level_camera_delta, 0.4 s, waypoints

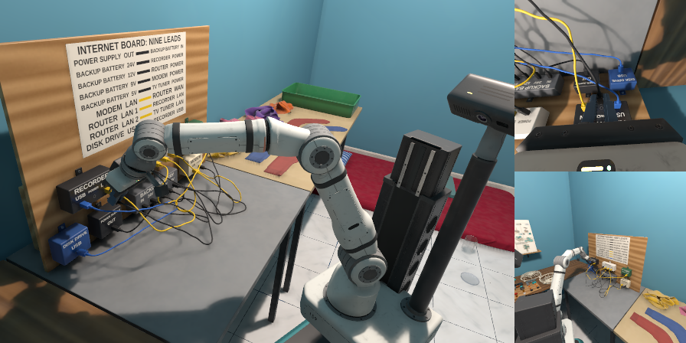R -309 498 732, -49 85 21, -40 0 -92, 11. Base. Camera 1457, 5 47 88, 100 -10 0

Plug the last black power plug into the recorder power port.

R473512512500500501489 B500500500
